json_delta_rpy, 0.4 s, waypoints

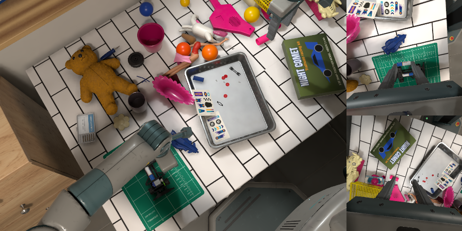R 523 -399 211, 0 0 -100, 0 100 0, 60. L 497 119 77, 0 -1 -100, -97 23 -1, 49. Camera 277 180 1099, 28 -17 -94, -68 -73 -7

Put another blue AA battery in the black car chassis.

{"right": {"position": {"x": -0.2, "y": 0.6, "z": 0.4}}, "left": {"position": {"x": 9.3, "y": 60.5, "z": -26.2}, "rotation": {"roll": 0.2, "pitch": 0.1, "yaw": 2.4}, "grip": 0.31}}
